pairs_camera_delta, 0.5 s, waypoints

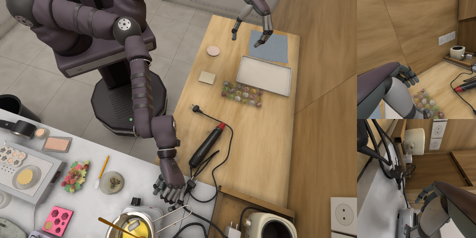R -52 274 584, -41 88 23, 70 47 -54, 38, tips 15 4 140, 15 80 140, 7 35 80, -9 32 70, -22 32 63. L 251 -295 640, -11 74 66, -83 -43 34, 70, tips 15 1 140, 21 -84 141, 4 -85 141, -13 -85 136, -28 -88 121. Camera 705, 2 -40 -92

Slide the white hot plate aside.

R: position x=-6 y=+27 z=+14 rotation rx=-0.4 ry=+1.7 rz=+3.7 grip=-1 thumb thumb_x=+0 thumb_y=+0 thumb_z=+0 middle middle_x=+0 middle_y=+0 middle_z=+0 ring ring_x=+0 ring_y=+0 ring_z=-1 little little_x=+0 little_y=+0 little_z=+0 | L: position x=+0 y=+0 z=+0 grip=+1 thumb thumb_x=+0 thumb_y=+1 thumb_z=+0 index index_x=+0 index_y=+0 index_z=+0 middle middle_x=+0 middle_y=+0 middle_z=+0 ring ring_x=+0 ring_y=+0 ring_z=+0 little little_x=+0 little_y=+0 little_z=+0
